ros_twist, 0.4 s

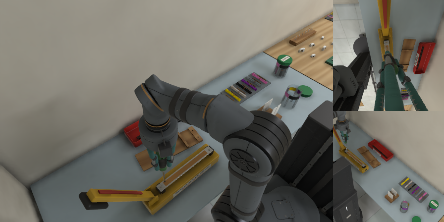R 250 -335 246, -1 0 -100, 64 -77 0, 31. Base. Camera 452 -4 924, -38 -54 -75, -80 60 -4

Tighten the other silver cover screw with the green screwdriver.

twist: {linear: {x: 0.038, y: 0.000, z: -0.001}, angular: {x: 0.00, y: -0.01, z: 0.73}}
gripper: {position: 0.020}
cmd_vel: {linear: {x: 0.000, y: 0.000}, angular: {z: 0.000}}
